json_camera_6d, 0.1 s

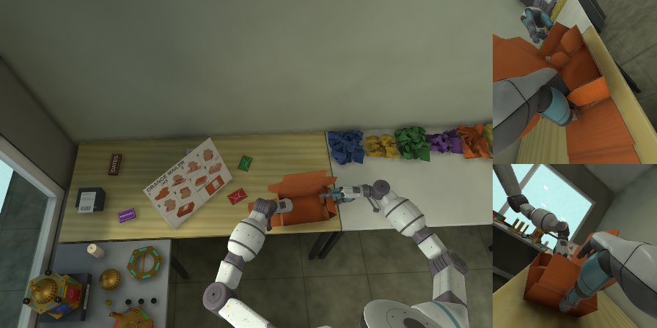R 421 179 1794, -74 32 59, -67 -35 -65, 75, tips 21 -8 153, 21 121 155, 9 54 93. L 179 234 1863, -9 17 98, -96 26 -13, 0, tips 18 -47 152, 25 -63 155, 9 -56 77. Base. Camera 2578, -1 -47 -88
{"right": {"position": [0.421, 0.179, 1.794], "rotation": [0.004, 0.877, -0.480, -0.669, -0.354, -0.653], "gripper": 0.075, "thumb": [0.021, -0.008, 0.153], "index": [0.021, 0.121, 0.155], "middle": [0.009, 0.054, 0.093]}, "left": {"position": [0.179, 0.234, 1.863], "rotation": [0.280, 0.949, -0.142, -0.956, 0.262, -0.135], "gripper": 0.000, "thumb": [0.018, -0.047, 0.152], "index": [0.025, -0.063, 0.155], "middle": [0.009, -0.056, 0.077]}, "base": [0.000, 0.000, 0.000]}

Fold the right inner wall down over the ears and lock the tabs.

{"right": {"position": [0.410, 0.179, 1.794], "rotation": [0.004, 0.877, -0.481, -0.701, -0.340, -0.627], "gripper": 0.048, "thumb": [0.022, 0.014, 0.156], "index": [0.022, 0.099, 0.157], "middle": [0.009, 0.054, 0.089]}, "left": {"position": [0.179, 0.241, 1.875], "rotation": [0.277, 0.947, -0.161, -0.957, 0.257, -0.136], "gripper": 0.000, "thumb": [0.025, -0.076, 0.140], "index": [0.031, -0.034, 0.141], "middle": [0.009, -0.056, 0.078]}, "base": [0.000, 0.000, 0.000]}
